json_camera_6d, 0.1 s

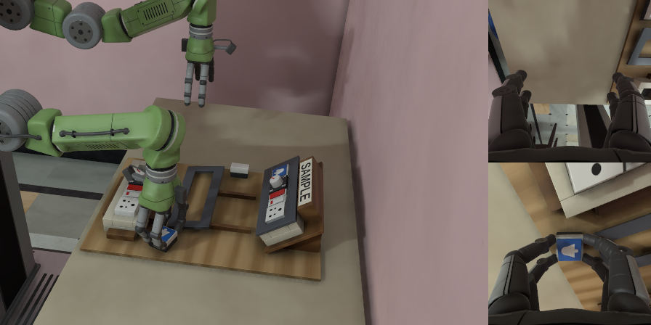R -170 147 1124, -7 82 57, 44 -48 76, 37, tips 18 -27 146, 18 27 146, -18 27 146, -18 -27 146. L -118 -197 1438, -7 82 56, -11 56 -82, 126, tips 18 74 147, 18 -74 147, -18 -74 147, -18 74 147. Base. Camera 805, 6 -82 -56
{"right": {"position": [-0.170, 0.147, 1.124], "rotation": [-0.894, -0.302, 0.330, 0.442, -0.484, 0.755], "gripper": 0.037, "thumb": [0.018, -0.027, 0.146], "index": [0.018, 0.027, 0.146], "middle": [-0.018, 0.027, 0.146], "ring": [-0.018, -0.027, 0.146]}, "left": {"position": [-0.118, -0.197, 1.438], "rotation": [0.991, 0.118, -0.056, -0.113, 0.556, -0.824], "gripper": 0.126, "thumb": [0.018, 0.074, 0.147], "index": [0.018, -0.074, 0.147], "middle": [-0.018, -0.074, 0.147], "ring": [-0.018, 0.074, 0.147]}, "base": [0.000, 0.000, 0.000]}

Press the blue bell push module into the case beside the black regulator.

{"right": {"position": [-0.172, 0.130, 1.126], "rotation": [-0.935, -0.253, 0.251, 0.349, -0.512, 0.785], "gripper": 0.022, "thumb": [0.018, 0.008, 0.128], "index": [0.018, -0.022, 0.117], "middle": [-0.018, -0.022, 0.117], "ring": [-0.018, 0.022, 0.117]}, "left": {"position": [-0.118, -0.197, 1.438], "rotation": [0.991, 0.118, -0.057, -0.113, 0.555, -0.824], "gripper": 0.126, "thumb": [0.018, 0.074, 0.147], "index": [0.018, -0.074, 0.147], "middle": [-0.018, -0.074, 0.147], "ring": [-0.018, 0.074, 0.147]}, "base": [0.000, 0.000, 0.000]}
